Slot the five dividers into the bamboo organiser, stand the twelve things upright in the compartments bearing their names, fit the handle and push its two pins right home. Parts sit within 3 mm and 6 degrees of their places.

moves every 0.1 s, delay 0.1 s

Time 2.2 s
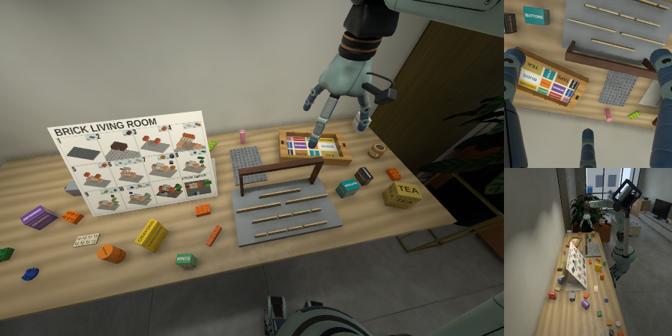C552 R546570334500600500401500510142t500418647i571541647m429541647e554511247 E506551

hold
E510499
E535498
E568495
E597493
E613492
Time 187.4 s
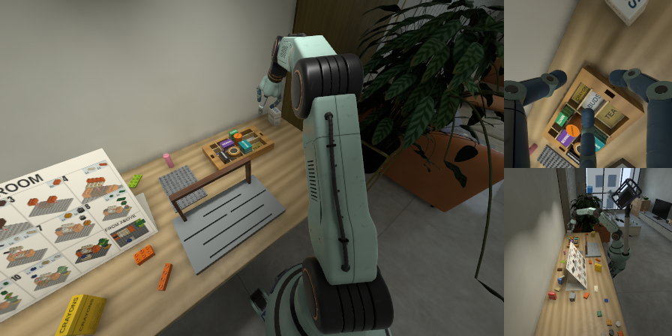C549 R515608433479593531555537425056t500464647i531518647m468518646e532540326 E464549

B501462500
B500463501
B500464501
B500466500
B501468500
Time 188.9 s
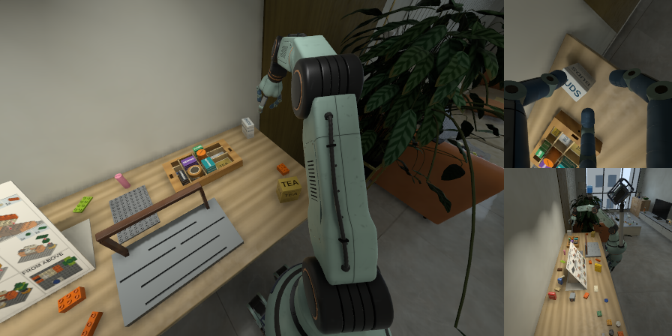C549 R515608433479593531555537425056t500464647i531518647m468518646e533540327 E464549

hold
hold
R496502500499493498500t500492500i507504500m494504500
R494505501498484495500
R490508502498477493500
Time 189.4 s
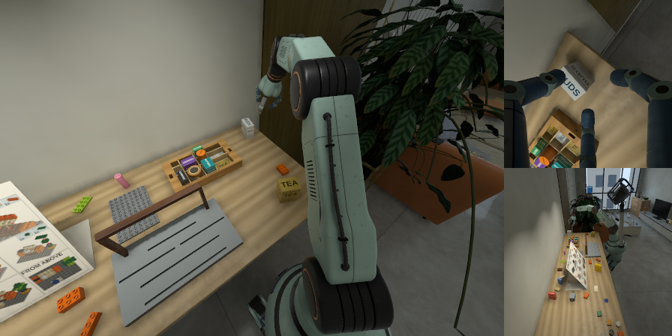C549 R514608433479594529561535429063t500460647i534520647m466520646e534541329 E464549

R487509502499471491500
R486509501500469490500
R486510501500469490500
R486510501501469490500
R485510501503468490500
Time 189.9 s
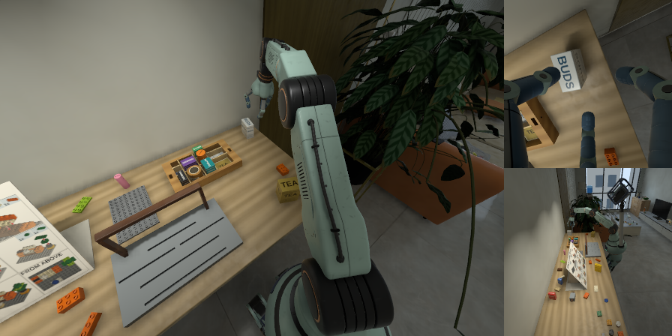C549 R507613434484597517594520474071t500456647i538522647m463522646e530552336 E464549

R485510500505468491500
R486510500505468492500
R487510500506469492500
R489511501507472493500
R492514500505481496500
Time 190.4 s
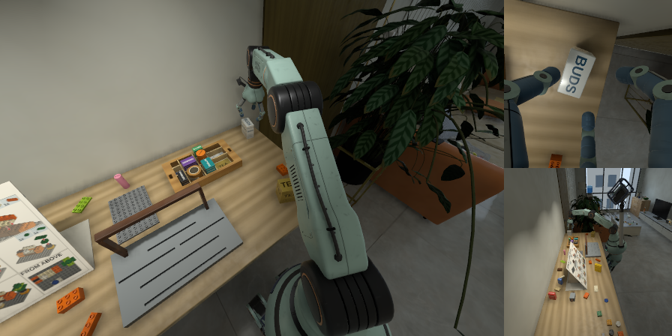C549 R499619434490598519594503534071t500456647i538522647m463522646e524556337 E464549

R496517500
R498512500500498500500
hold
hold
hold
hold
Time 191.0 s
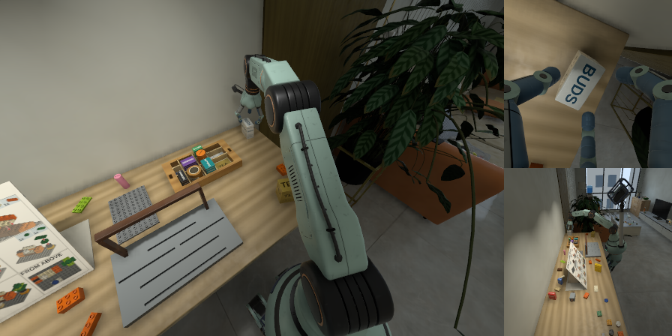C549 R497624434490597520589500545071t500456647i538522647m463522646e523555337 E464549

hold
hold
R501500501
hold
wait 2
R499508498500502500500
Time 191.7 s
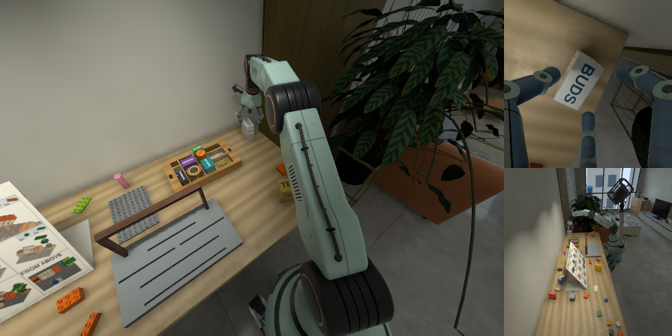C549 R498624434490597520589500545071t500456647i538522647m463522646e523555337 E464549

R499515497500504500500
R499517498
R500515499501501500500
R500509500
R500503500
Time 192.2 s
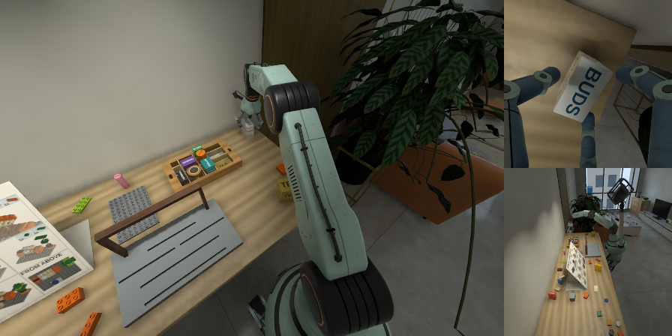C549 R497632433491597521591500541071t500456647i538522647m463522646e523555337 E464549

hold
Rt500506500i495497500m505497500
Rt500512500i490494500m510494500
Rt500512500i490494500
Rt500502500i497498500m502498500
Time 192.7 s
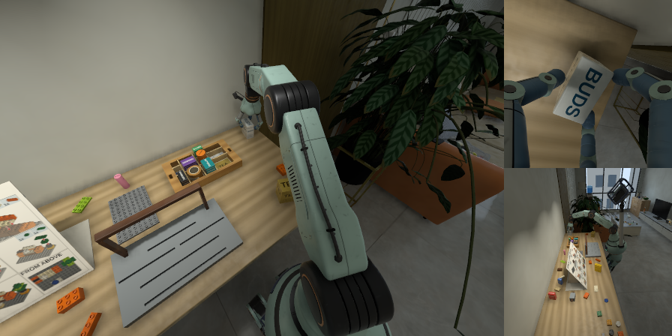C549 R497632433491597521591500541057t500465647i532518647m469518646e523555337 E464549

Rt500504498i494496498m505496498
Rt500508497i491494496m509494497
Ri490494496m510494497
Rt500510498i492494498m508494498
Ri495494499m505494499
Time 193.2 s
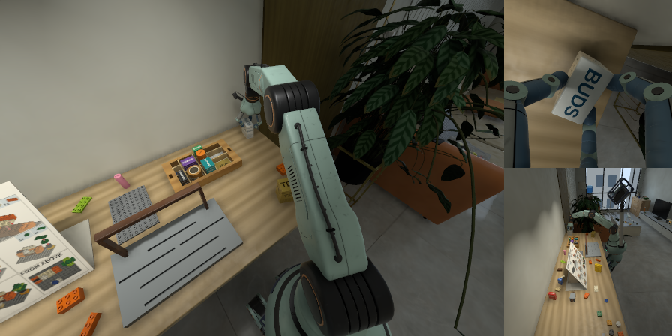C549 R497632433491597521591500542045t500466646i524516644m476516645e523555337 E464549

Rt500511497i498494499m503494499
Rt500510497i498493499m502494499
R500498500
R499487499
R498476498500499500500i498493498m502492498
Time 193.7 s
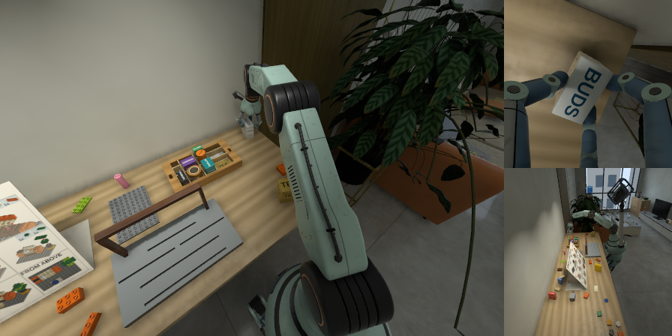C549 R497631433491597521591500541044t500466646i523516645m477516645e523555337 E464549

R494474492500491500500
R488477485499482501500
R483484479499475501500i500492499m501493499
R479489475500469501500
R477492473500467501500
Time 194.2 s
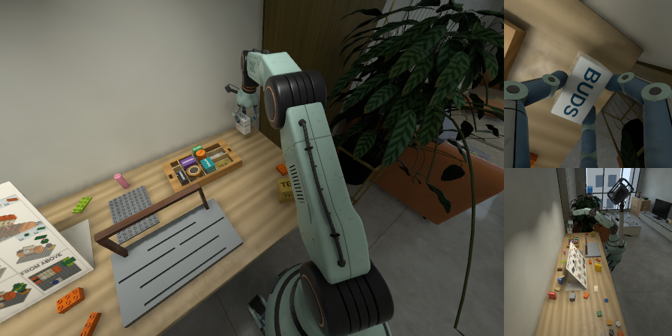C549 R491620426484597517574500567044t500466646i524515645m477515645e522548332 E464549

R477492473500467501500i494496498m505495498
R477492473499467501500
R477492473499467501500
R476493473499467501500i496494498
R476493473499467500500
